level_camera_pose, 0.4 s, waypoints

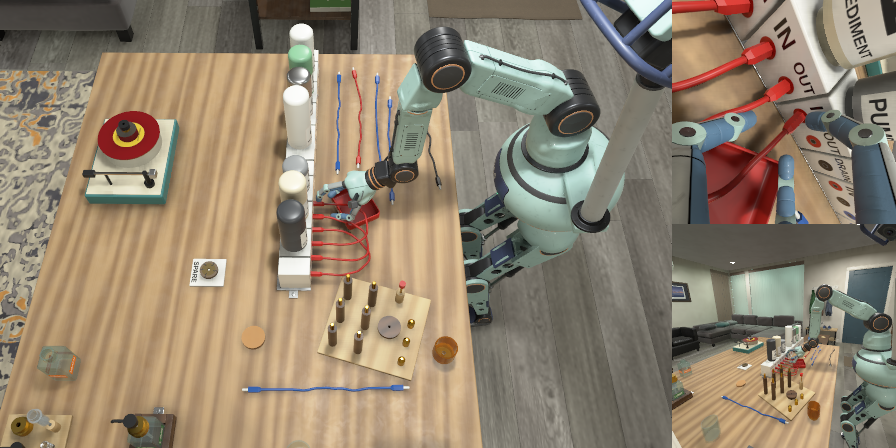R -26 1419 888, -76 65 -4, -38 -39 84, 55, tips 0 -39 145, 29 16 147, -29 20 145. Base. Camera 1469, 0 87 50, 100 0 0
R493855472424565496462461584055t500500500i500500500m500500500 B500500500

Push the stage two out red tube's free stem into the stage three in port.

R496848472425566491456461581057t500503501i501500500m496498501
